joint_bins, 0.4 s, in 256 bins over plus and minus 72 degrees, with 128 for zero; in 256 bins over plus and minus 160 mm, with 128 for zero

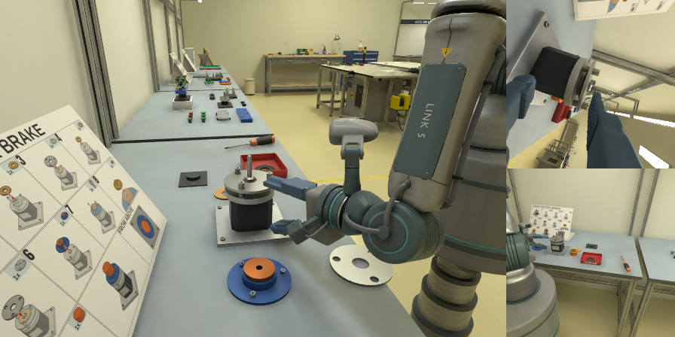R joints -58 59 101 -78 87 -110, 499 291 123, 74 -66 -12, 10 -7 99, 74. Torso joints 244. Base. Camera 437 813 376, 18 -91 -38, -98 -19 0

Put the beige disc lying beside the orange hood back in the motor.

128 109 137 136 128 121 209 128 128 128 128
